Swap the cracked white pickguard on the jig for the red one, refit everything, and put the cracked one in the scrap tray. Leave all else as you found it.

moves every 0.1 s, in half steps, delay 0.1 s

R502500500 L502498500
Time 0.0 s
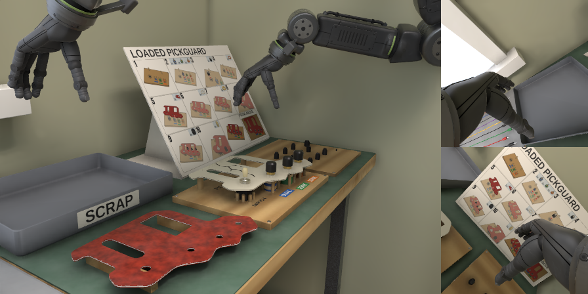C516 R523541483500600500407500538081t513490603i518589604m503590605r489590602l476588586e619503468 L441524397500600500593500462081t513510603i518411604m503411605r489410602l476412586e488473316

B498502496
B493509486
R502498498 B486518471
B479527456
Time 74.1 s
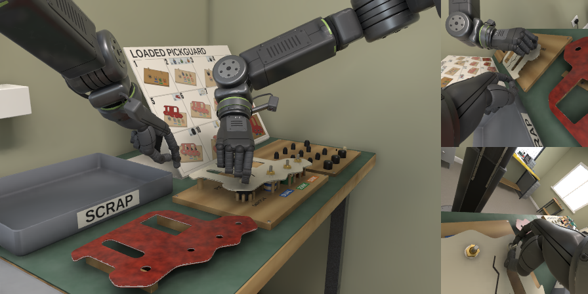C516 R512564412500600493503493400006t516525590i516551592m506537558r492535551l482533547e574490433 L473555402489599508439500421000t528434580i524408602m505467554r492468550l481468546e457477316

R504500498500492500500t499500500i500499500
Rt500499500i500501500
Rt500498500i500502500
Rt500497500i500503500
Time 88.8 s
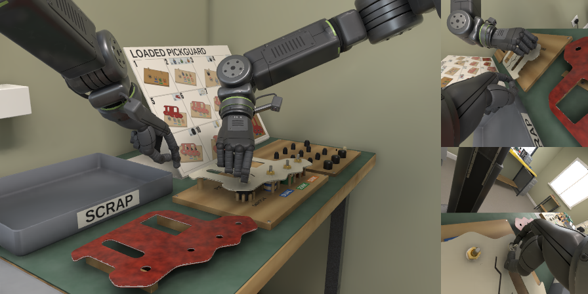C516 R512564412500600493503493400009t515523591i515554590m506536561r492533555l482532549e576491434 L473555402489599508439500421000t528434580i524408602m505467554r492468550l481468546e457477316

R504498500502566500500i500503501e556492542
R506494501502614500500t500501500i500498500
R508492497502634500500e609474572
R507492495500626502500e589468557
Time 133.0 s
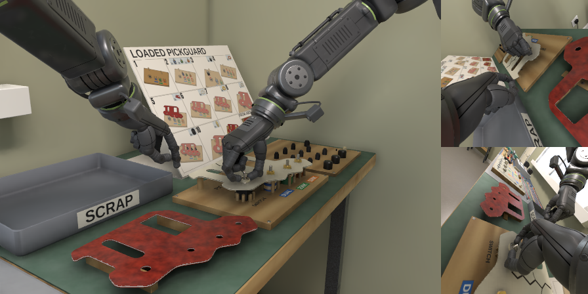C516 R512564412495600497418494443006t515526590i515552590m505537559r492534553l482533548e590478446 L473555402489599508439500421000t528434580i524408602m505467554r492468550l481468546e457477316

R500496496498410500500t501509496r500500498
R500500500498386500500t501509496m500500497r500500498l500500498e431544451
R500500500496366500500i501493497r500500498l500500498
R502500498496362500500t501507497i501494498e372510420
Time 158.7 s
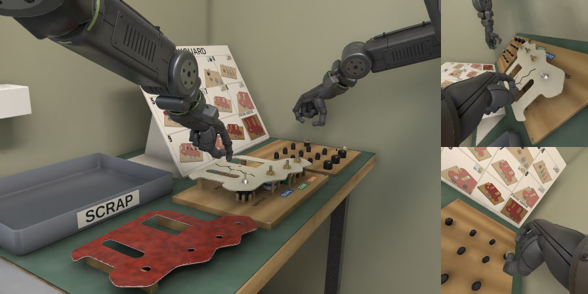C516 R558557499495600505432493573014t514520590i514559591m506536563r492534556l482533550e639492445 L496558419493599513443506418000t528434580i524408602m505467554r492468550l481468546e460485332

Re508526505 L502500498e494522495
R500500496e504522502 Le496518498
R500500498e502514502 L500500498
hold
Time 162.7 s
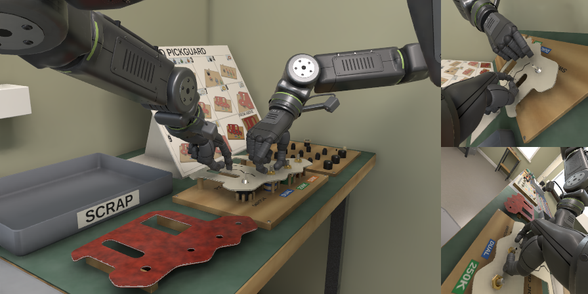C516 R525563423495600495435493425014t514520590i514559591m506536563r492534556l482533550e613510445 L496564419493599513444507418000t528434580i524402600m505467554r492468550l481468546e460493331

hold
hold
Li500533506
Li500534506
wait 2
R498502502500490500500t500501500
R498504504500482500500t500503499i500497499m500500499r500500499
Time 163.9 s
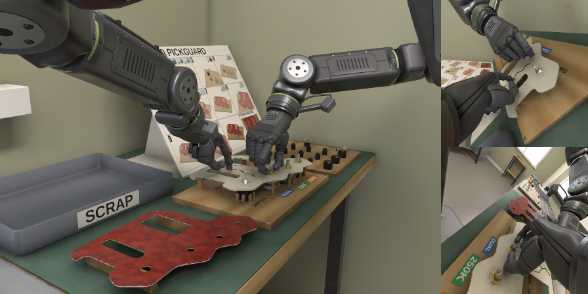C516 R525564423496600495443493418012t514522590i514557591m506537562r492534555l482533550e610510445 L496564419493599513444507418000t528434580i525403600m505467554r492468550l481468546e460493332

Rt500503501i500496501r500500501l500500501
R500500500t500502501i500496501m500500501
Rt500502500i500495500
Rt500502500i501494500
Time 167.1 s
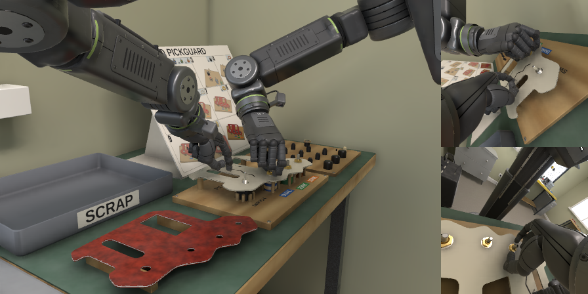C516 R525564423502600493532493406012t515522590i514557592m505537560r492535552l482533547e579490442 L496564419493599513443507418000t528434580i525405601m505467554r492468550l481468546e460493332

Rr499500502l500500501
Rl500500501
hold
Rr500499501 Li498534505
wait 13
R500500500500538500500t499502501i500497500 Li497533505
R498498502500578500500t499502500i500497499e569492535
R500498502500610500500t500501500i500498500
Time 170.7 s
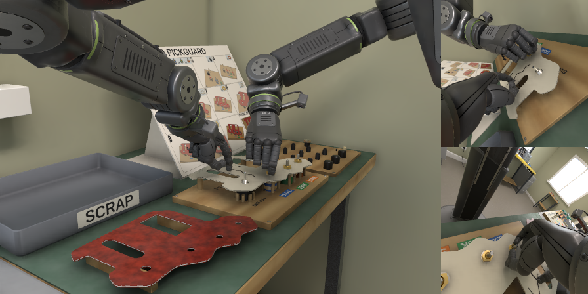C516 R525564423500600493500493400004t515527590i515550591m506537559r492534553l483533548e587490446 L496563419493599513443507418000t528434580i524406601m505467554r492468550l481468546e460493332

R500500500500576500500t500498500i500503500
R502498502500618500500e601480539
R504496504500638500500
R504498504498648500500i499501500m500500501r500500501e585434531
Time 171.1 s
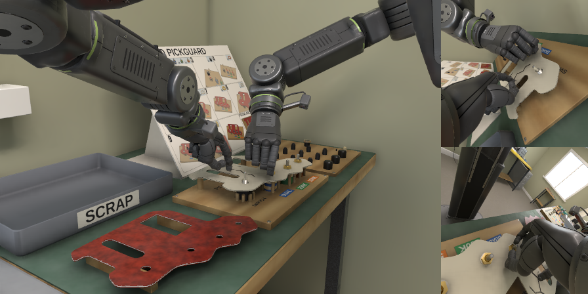C516 R525565423499600494479494402007t515525590i515553591m506537561r492534554l482533549e593489448 L496563419493599513443507418000t528434580i524406601m505467554r492468550l481468546e460493331

R502500504498642502500t500502501i500498501m500500502l500500501
R500498502496606504500t500501500i500499500
R500496500495554506500t500504499i500496499m500500499r500500499l500500499
R500496498498484504500t501507497i501493497m500500497r500500497l500500498e520528502
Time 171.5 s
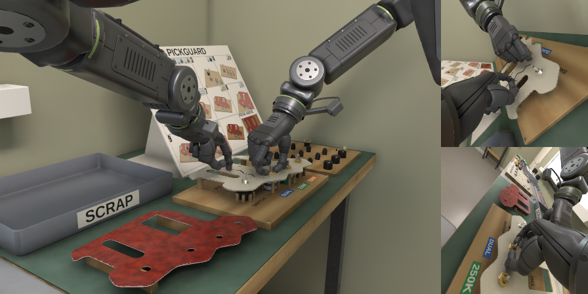C516 R525565424496600498419495441006t515526590i515553591m506536562r492534555l482533550e601477452 L496563419493599513443507418000t528434580i524406601m505467554r492468550l481468546e460493331

R500496498500426500500t501509496i502492496
R498498498500386500500i501494497m500500497r500500498l501500498e485596486
R496500498498364500500t501509496i501493497m500500497r500500498l501501498
R496500496496356500500r500500498e399550463 Li499533504
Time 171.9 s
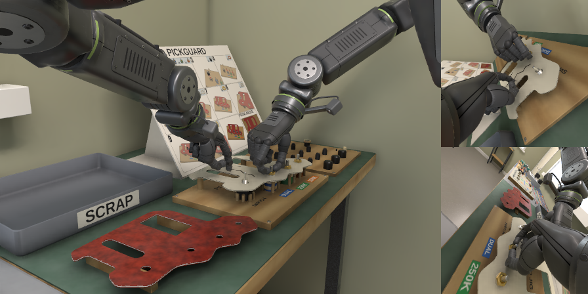C516 R525564424496600497433495426003t515528590i516551591m506537559r492534552l482533548e603484452 L496563419493599513443507418000t528434580i524406601m505467554r492468550l481468546e460493331

R498502496496358500500t501507497i501494498l500500499
R498502498496392500500t500503499i500497499m500500501r500500501
R500502498498440500500t500499500i500501500l500499501
R500502500500510500500t500498500
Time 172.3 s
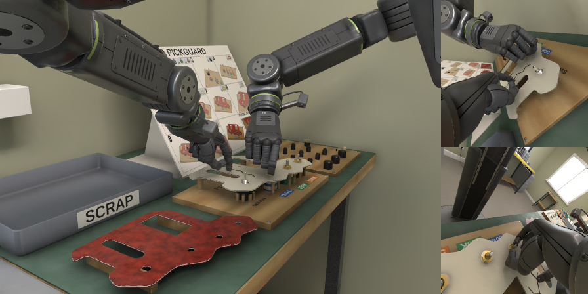C516 R525564423500600493499493400003t515528590i515551591m506537557r492533551l482533546e588491446 L496563419493599513443507418000t528434580i525406601m505467554r492468550l481468546e460493331

R500500500502572500500t500498500i500503500l500500501e560488526
R502498502500616500500t500498500
R504496502500638500500e607460539
R504498504498646500500m500500502r500500501l500500501
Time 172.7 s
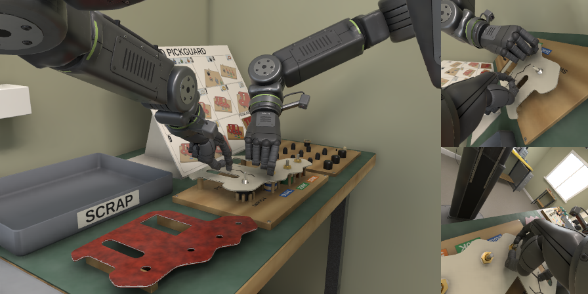C516 R525564423499600494480494402006t515526590i515553591m506537558r492534552l482533547e593490448 L496563419493599513443507418000t528434580i525406601m505467554r492468550l481468546e460493331

R500500504498644502500t500502501i500499501m500500505r499500504l500500503e538400520
R500498502496610504500t500501500i499500500m500500504r499500503
R500496500495560506500t500504499i500497499m500500501r500501501l500500501
R500496498498490504500t501505498i501496498m500500498r500500498l500500498e518520502
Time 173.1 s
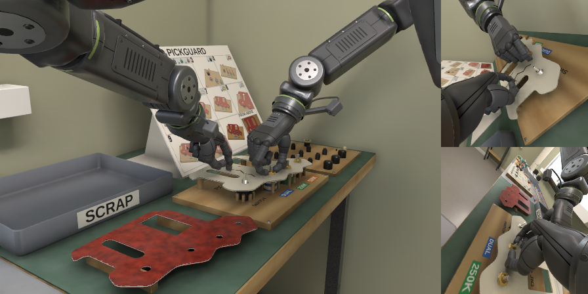C516 R525565424496600497420495441006t515526590i515553591m506536562r492533555l482533550e602479452 L496563419493599513443507418000t528434580i525406601m505467554r492468550l481468546e460493331

R500496498500428500500i501495498m500500497
R498498498500384500500m500500497r500500498l501500498e483596486 Li498532505
R496498496498362500500t500505498i500496499m500500497r500500498l501501498
R496500496496354500500t500506497m500500497r500500498e401550462
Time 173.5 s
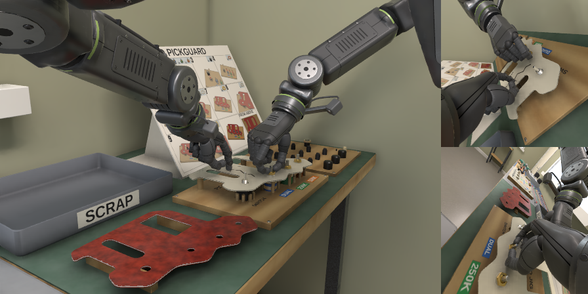C516 R525564424496600497426495433003t515528590i515551590m506536560r492533553l482533548e603484452 L496563419493599513443507418000t528434580i525406601m505467554r492468550l481468546e460493331

R498502496496356500500t500505498l500500499e382526454
R500502498496392500500t500502499i500498499m500500501r500500501l500499500
R500502498498440500500t500499500i500501500l500499501
R500500500500510500500i500502500
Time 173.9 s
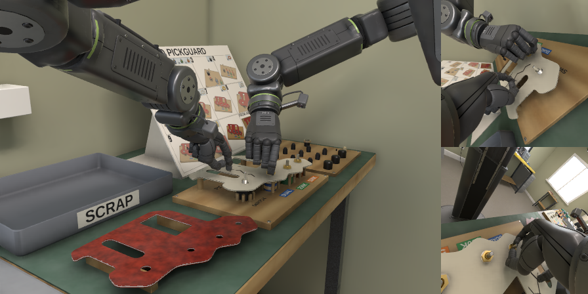C516 R525564423500600494499494400003t514528590i515551591m506536557r492533551l482533546e588491446 L496563419493599513443507418000t528434580i524405601m505467554r492468550l481468546e460493332

R500500500500572500500t501498500e560488526
R502498502500616500500
R504498504500638500500t500499500e607460539
R504498504498646500500t500499500m500500501l500500501
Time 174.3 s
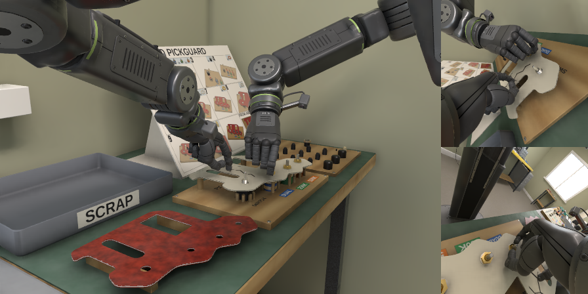C516 R525564423499600494481494402006t515526590i515553591m506537558r492534553l482533547e593489448 L496564419493599513443507418000t528434580i524405601m505467554r492468550l481468546e460493331

R502500504498644502500t500502501i500499501m500500504r500500503l500500503e538400520
R500498504496610504500t500501500i500500501
R500496502496562504500t500504499i500497499m500500501r500500501l500500501 Li499533504
R500496500498492502500t500505498i500496498m500500498r500500498l500501498
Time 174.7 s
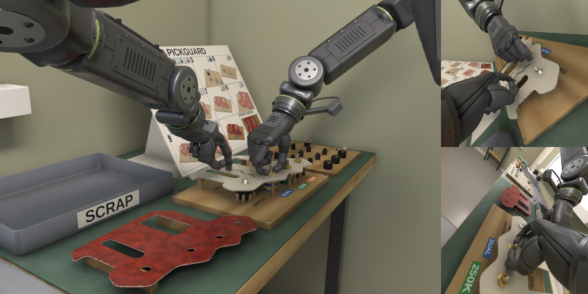C516 R525565424496600497424495435005t515526590i515553591m506536561r492533554l482533549e601478452 L496563419493599513443507418000t528434580i524406601m505467554r492468550l481468546e460493331

R500496496500432500500t500505498i501495498m500500497l501500498e516576498
R498498498500388500500t500505498m500500497r500500497l501500498
R498500498498364502500t501506497i501496498m500500497l501500498e442578476
R498500496496356502500t501507497i501494497r500500498
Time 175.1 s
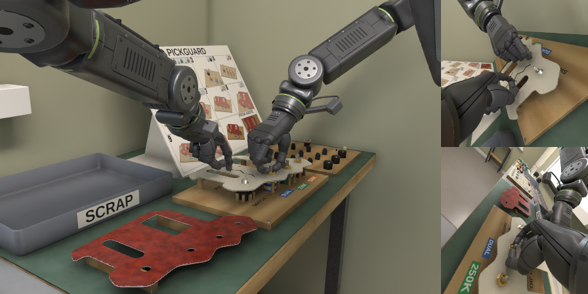C516 R525564424496600497426495433003t515528590i515551591m506536559r492533553l482533548e603483452 L496563419493599513443507418000t528434580i524406601m505467554r492468550l481468546e460493331

R498502496496356502500t501506498i501494498m500500498r500500498
R500502496496388500500t500502499i500497499m500500501r500500499
R500502498498430500500t500499500i500501500r500500501l500500501
Rt500499500
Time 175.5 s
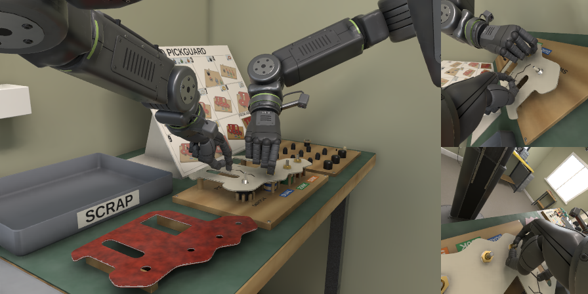C516 R525564423499600494490494401003t514529590i515551591m506536556r492533551l483533546e589491446 L496563419493599513443507418000t528434580i525406601m505467554r492468550l481468546e460493332

Rt500498500i500503500 Li498532505
Rt500497500i500503500
Rt500497500i500503500
Rt500497500m500500502r500500502l500500501
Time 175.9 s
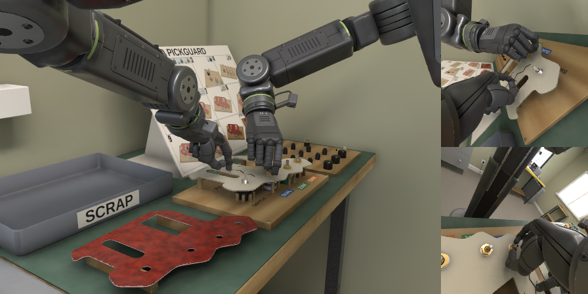C516 R525564423500600493512493401005t514527590i515553591m506536558r492533552l482533547e585492445 L496563419493599513443507418000t528434580i524406601m505467554r492468550l481468546e460493331

Rt500497501i499502501m500500503 Li499532505
Rm500500503l500500501
Rm500500503r500500502l500500501
Rl500500501
Rl500500501
Rl500500501
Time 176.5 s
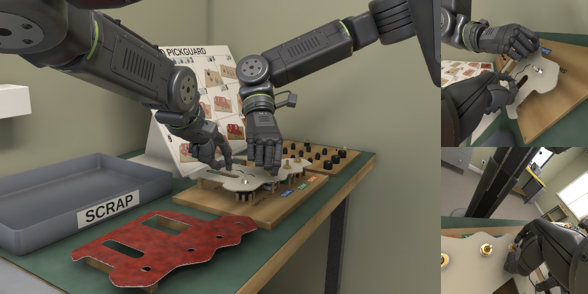C516 R525564423500600493512493401012t514522591i514556592m506536562r492533555l482533549e585492445 L496564419493599513443507418000t528434580i524405601m505467554r492468550l481468546e460493331

hold
Li499533505
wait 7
R498500500500544500500t500501500e532490517
R498498500500588500500t500504499i500497499m500500499
R500498500500626500500t500502500i500498500m499500500
R504496500500640500500t500503499i500497499e609462539
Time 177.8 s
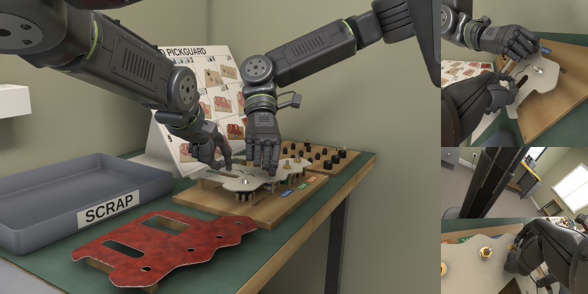C516 R525565423500600494496494400010t514523591i514556591m506536562r492533555l482533550e589491447 L496564419493599513443507418000t528434580i525405601m505467554r492468550l481468546e460493331

R504498502498644502500t501506498i501494498m500500498r500500498l500500498
R502498504498640504500t501500500i500498500m500500501r500501500l500500501e534398520
R500498502496606504500t500499501i500499501m500500501
R500496502496558504500t500500499i500499500m500500501l500500501
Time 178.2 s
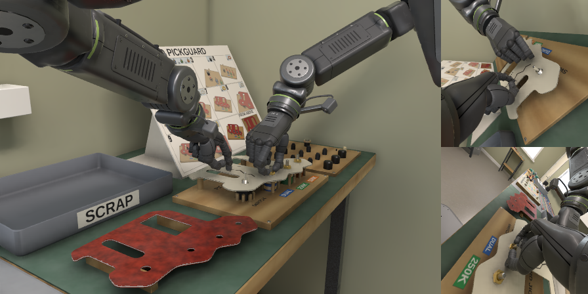C516 R525565424497600497430496429004t515527590i515552590m505536561r492533554l482533549e603483452 L496563419493599513443507418000t528434580i525406601m505467554r492468550l481468546e460493331

R500496498498488502500t500504498i501496498m500500498r500500498l501500498e518524502
R500496496500428500500t501505498i501495498m500500497e519584496 Li498533504
R498498498500384500500t501505498i501495498r500500498e485598486
R498500498498362500500t501506498i501495499m500500497r499500498l500500498
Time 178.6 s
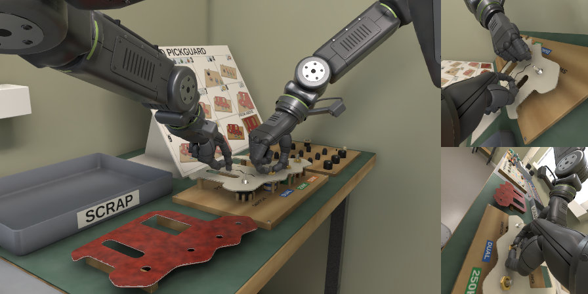C516 R525564423495600497421494438004t514527590i515550590m505536560r492534554l482533548e603480452 L496563419493599513443507418000t528434580i525406601m505467554r492468550l481468546e460493331

R498502498496354502500t501507498i501494498r499500498e401554464
R498502498494356501500t500505498r500500498e384530454
R498502498496390500500t500502499i500498499m500500501r501500500l501500500
R498502498498438500500t500499500i500501500r501500501l500500501
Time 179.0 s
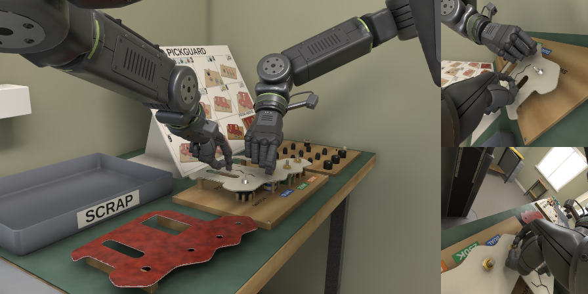C516 R525564423499600494483494402003t515527590i516550591m505536557r492534551l482533547e592490448 L496563419493599513443507418000t528434580i524406601m505467554r492468550l481468546e460493332

R498502500500510500500t500498500i500502500l500500501
R498500502500572500500t500498500i500503500m500500501r500500501e562490527 Li499532505
R502498502500616500500
R504496502500638500500e607462539
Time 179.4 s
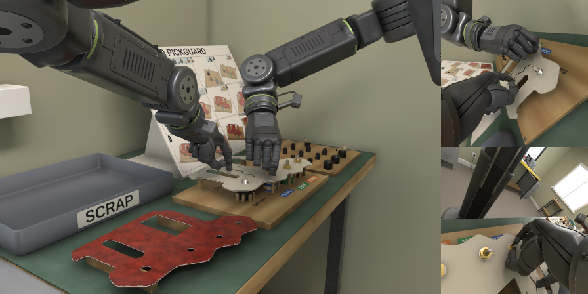C516 R525564423500600493503493400005t515526590i516551591m505536559r493534552l482533547e589491446 L496563419493599514443507418000t528434580i524406601m505467554r492468550l481468546e460493332

R504498502498646500500i499501500m500500501r499500501l500500501e589436533
R502498502498644502500t500501501i499499501m500501503r499500503l500500503
R502500502496610504500i500500501l500500502
R500496502496562504500t500504499i500497499m500500501r500500501
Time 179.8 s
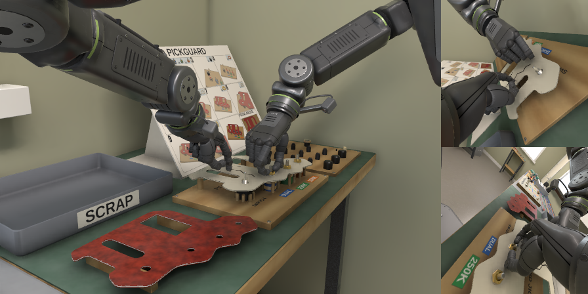C516 R525565423497600497438496422007t515525590i515553591m505536560r492534553l482533548e602482452 L496563419493599513443507418000t528434580i524406601m505467554r492468550l481468546e460493331

R500496498496492504500t500507497i501493497m500500497r500500497l500500498e518522502
R498496496498434500500t501509496i502492496m500500497r500500497l501500498
R498498496500392500500i501494497m500500497 Li498533504
R498500498498368500500t501509496m500500497r500500498l501500498e448582477
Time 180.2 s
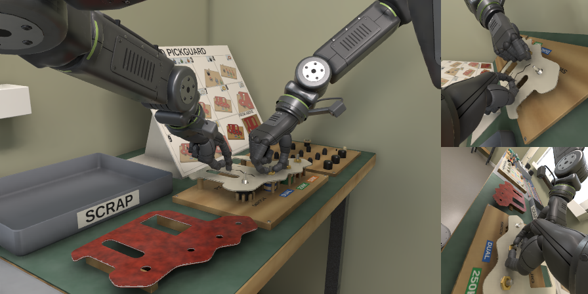C516 R525564423495600497418494444004t515527590i515550590m505536560r492534553l482533549e603479452 L496563419493599513443507418000t528434580i524406601m505467554r492468550l481468546e460493331

R498500498498356502500t501509496i501493497r500500498
R498502498496354502500t501508496i501494497
R498502498496382502500t500503499i500497499e400524457 Li499532504
R500502498t500499500i500499500m500500501r500500501l500500501
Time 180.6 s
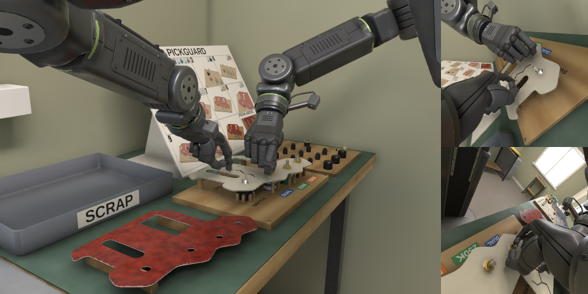C516 R525564423498600495479495402003t515528590i515551590m505537556r492534551l483533546e593490448 L496563419493599513443507418000t528434580i524406601m505467554r492468550l481468546e460493332

R500502498498496500500t500498500i500501500
R500500500500560498500t500498500i500502500
R500498500500608498500t500498500m500500501e593484536
R502496500500634500500
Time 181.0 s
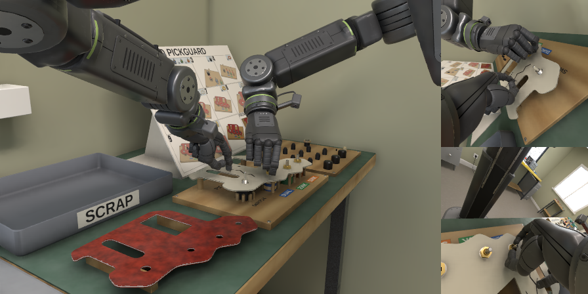C516 R525564423500600494499494400005t515526590i515551590m505536557r492534552l482533547e588492446 L496563419493599514443507418000t528434580i524406601m505467554r492468550l481468546e460493332

R504496502500644502500e597442536
R502498504500644502500i500501501m500500502r500500502l500500502
R502498504496618504500t500501500m500500505r500500503l500500503
Rt500503499i500498500m500500503l500500502 Li499532505
